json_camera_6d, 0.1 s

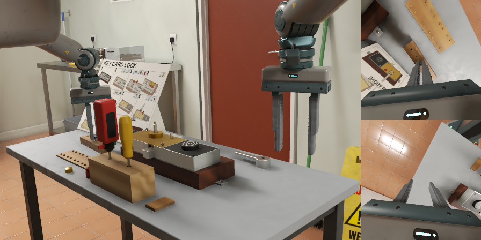R 239 54 871, 5 97 24, -88 -7 47, 56. L -289 53 1409, 5 97 24, -98 10 -19, 8. Base. Camera 417, -5 -97 -24
{"right": {"position": [0.239, 0.054, 0.871], "rotation": [-0.474, 0.236, -0.848, -0.879, -0.073, 0.471], "gripper": 0.056}, "left": {"position": [-0.289, 0.053, 1.409], "rotation": [0.207, 0.225, -0.952, -0.977, 0.096, -0.189], "gripper": 0.008}, "base": [0.000, 0.000, 0.000]}

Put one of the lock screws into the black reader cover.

{"right": {"position": [0.239, 0.054, 0.871], "rotation": [-0.473, 0.235, -0.849, -0.880, -0.073, 0.470], "gripper": 0.056}, "left": {"position": [-0.289, 0.050, 1.409], "rotation": [0.207, 0.224, -0.952, -0.977, 0.096, -0.189], "gripper": 0.000}, "base": [0.000, 0.000, 0.000]}
